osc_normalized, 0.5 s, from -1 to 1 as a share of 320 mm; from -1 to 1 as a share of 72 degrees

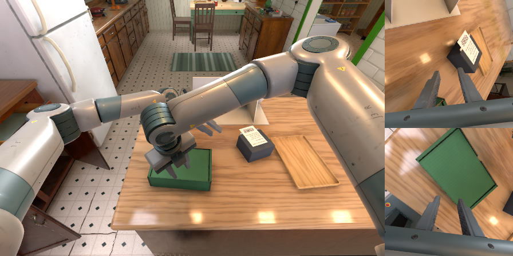R 450 68 158, 20 -9 -98, 63 -75 20, 42. L 677 -54 117, 5 -73 -68, -23 -67 70, 42. Base. Camera 140 8 660, 71 5 -70, 7 -100 0

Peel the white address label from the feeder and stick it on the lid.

[0.001, -0.003, -0.016, 0.134, 0.011, -0.439, 0.35, 0.139, -0.223, -0.073, -0.350, -0.113, -0.028, 0.35, 0.000, 0.000, 0.000]
